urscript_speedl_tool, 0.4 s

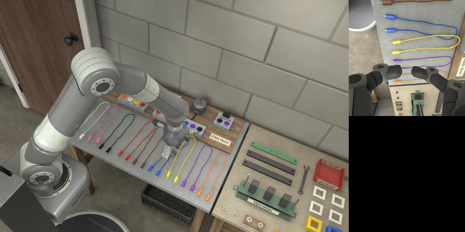R 71 1106 727, 7 100 2, 53 -6 84, 16, tips 0 -21 158, 30 124 157, 0 18 160, -30 124 157. Base. Camera 1289, 5 77 64, 100 -6 0

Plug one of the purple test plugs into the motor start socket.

speedl(in_tool([-0.068, 0.009, 0.081, 0.00, -0.07, 1.23]), a=5)
rq_move(228)
set_thumb([0.000, 0.000, 0.000])
set_index([0.000, 0.000, 0.000])
set_middle([0.000, 0.000, 0.000])
set_ring([0.000, 0.000, 0.000])
set_base([0.000, 0.000, 0.000])
